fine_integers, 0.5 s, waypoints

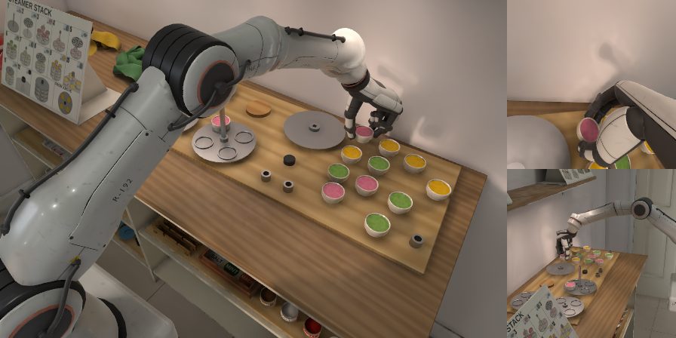R 868 -182 905, 1 0 -100, 77 -64 1, 46, tips 21 32 177, 34 99 178, 9 99 178, -14 57 86, -30 57 78. Base. Camera 55 -348 1514, 60 39 -70, 55 -83 1
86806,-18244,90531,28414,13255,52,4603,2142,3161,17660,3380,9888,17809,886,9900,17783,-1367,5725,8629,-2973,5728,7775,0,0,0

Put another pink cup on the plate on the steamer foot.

82228,-12119,97908,29559,10488,-13,3106,2238,4736,17364,3265,8996,17631,874,9265,17591,-1476,5895,8024,-3038,5917,7222,1,7,-2
